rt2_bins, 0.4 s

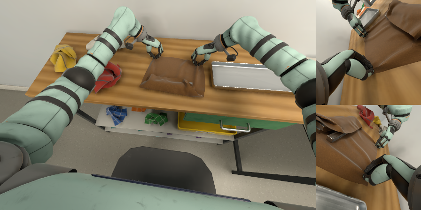R 602 -112 860, 0 3 -100, 20 98 3, 1, tips 14 35 101, 17 47 103, 4 50 103. L 624 101 860, 1 -3 -100, -22 97 -3, 1, tips 14 -36 101, 17 -47 103, 4 -52 104. Base. Head 8 55. Camera 147 10 1312, 43 8 -90, 14 -99 -2

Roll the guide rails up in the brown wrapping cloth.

0 128 129 128 128 128 128 254 128 129 128 128 126 128 128 126 128 128 126 128 128 128 128 254 128 126 127 128 130 128 128 131 128 128 128 128 128 128
